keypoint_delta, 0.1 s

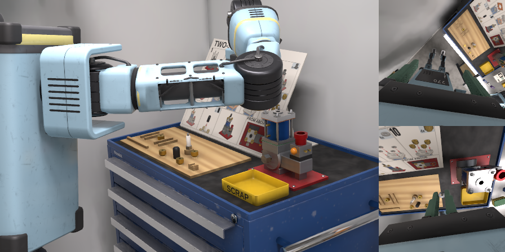R 127 377 1463, -1 100 0, 64 1 -77, 15. L -305 80 1588, 0 100 0, 93 0 -38, 110. Base. Camera 558, -2 29 96, 100 6 0

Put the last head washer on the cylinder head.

R539485476508500492497500506 L500500500 B500500500
